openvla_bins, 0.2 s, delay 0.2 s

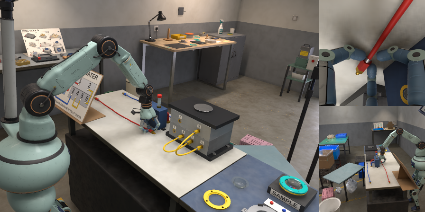R -56 145 1550, 10 93 36, 73 -31 61, 22, tips 0 -20 132, 15 9 133, -17 9 133. Base. Camera 1612, 7 -91 -40

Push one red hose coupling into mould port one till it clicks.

128 128 128 128 128 128 25 128 128 128 126 127 128 129 127 128 128 128 128
